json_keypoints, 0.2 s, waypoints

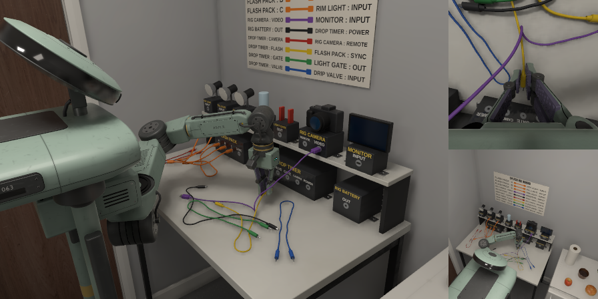R 678 18 60, 7 2 -100, -31 95 -1, 9. Base. Camera 4 -787 630, 50 78 -37, 83 -56 -6
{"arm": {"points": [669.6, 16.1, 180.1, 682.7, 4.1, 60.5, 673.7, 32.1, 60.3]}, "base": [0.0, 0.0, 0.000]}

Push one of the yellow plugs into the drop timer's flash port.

{"arm": {"points": [680.9, 37.9, 229.7, 692.7, 30.9, 110.1, 687.4, 50.2, 110.1]}}
